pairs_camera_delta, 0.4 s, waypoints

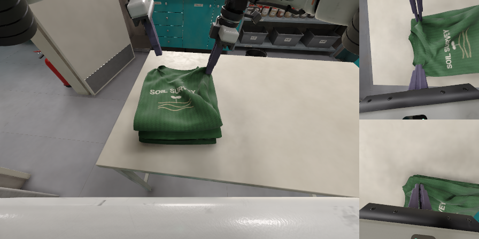R 122 -207 541, -18 57 80, 0 81 -58, 4. L -81 -261 498, 19 51 84, 1 86 -52, 0. Base. Head 0 55. Camera 1225, 0 -57 -82

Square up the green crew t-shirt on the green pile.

R: position x=+5 y=+0 z=+0 rotation rx=+0.0 ry=+0.1 rz=+0.0 grip=+2 | base forward=+0 left=+0 turn_left=+0.0
